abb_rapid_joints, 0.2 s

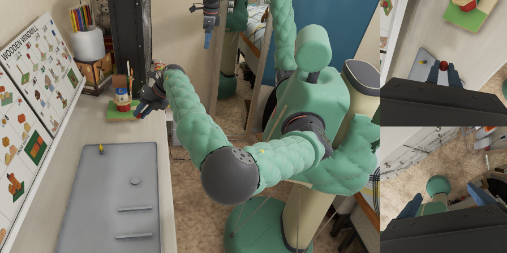R joints -12 133 47 124 -41 87 -125, 493 -227 1238, 0 0 -100, 0 -100 0, 110. L joints 130 52 -112 127 77 -78 15, 698 211 1094, 61 9 -79, -67 -47 -57, 21. Torso joints 525. Base. Camera 404 1045 1714, 9 -79 -61, -99 -15 5
T_ROB_R: MoveAbsJ [-12.4,132.6,46.8,123.5,-40.7,87.1,-125.0], vmax, fine, tool0;
T_ROB_R: g_MoveTo 110.0;
T_ROB_L: MoveAbsJ [129.7,51.8,-112.0,127.1,77.0,-78.0,15.3], vmax, fine, tool0;
T_ROB_L: g_MoveTo 21.1;
Set_torso [525.4];
Set_base [0.0,0.0,0.0];

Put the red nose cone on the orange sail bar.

T_ROB_R: MoveAbsJ [-12.4,132.6,46.9,123.5,-40.7,87.1,-125.0], vmax, fine, tool0;
T_ROB_L: MoveAbsJ [130.5,47.8,-112.6,130.0,68.3,-79.4,25.5], vmax, fine, tool0;
T_ROB_L: g_MoveTo 12.4;
